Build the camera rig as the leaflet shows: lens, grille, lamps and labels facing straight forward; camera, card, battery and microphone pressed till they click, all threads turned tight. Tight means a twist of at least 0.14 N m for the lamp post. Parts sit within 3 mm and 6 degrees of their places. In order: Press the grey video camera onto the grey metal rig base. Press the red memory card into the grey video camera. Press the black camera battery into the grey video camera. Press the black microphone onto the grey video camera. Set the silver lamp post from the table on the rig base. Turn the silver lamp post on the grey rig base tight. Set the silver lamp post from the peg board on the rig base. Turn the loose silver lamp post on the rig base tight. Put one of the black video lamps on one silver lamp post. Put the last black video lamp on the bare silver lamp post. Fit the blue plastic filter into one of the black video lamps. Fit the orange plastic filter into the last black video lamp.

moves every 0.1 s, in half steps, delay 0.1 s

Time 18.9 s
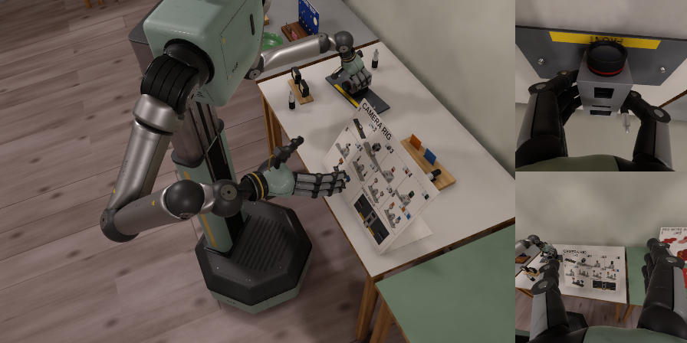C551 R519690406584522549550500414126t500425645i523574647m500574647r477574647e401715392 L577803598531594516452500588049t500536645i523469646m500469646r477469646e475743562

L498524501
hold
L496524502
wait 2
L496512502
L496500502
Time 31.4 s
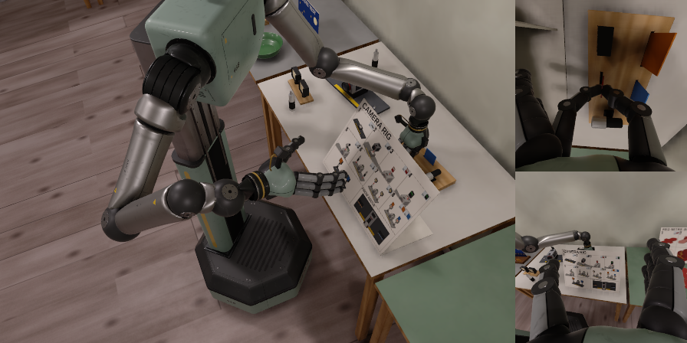C551 R520690406584522549550500414126t500425645i523574647m500574647r477574647e400715393 L608804497501600500590500543000t500508644i523404634m500496646r477404635e535731540

L497476504t500472482i500507505r500506504
L499488503i500507504r500504503
Li500507504r500505503
Li500507504
Li500507504r500502501
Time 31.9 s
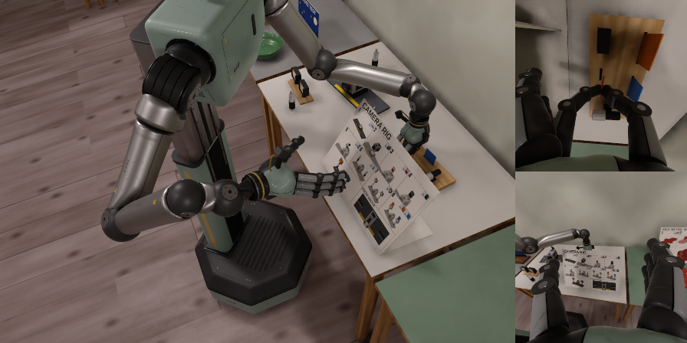C551 R520690406584522549550500414126t500425645i523574647m500574647r477574647e400715393 L608801497501600500590500543000t500508643i523414641m500496646r477413641e535731539

L502486504500498500500i500507504r500503501
L505462506501496497500i500506503r500503502
L514438515502490490500r500504502
L522420527501484484500i500503501r500504502
L527408543499480479500r500502501
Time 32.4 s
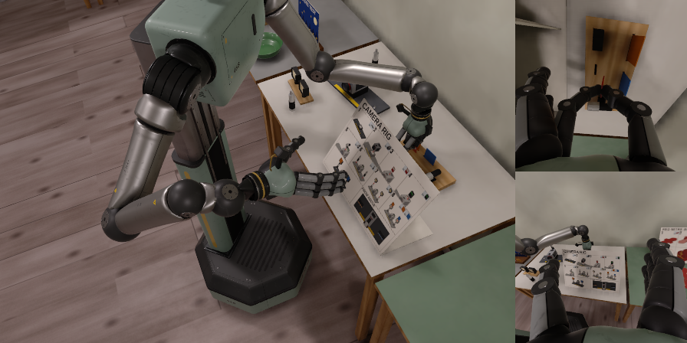C551 R520690406584522549550500414126t500425645i523574647m500574647r477574647e400715393 L612789501508600501586493550000t500508643i523421645m500496646r477418643e532733537

L523412553497478475500r500502501
L516420566495476476500
L504430582493476477500
L493444596492476479500
L482460602492478484500e447522510
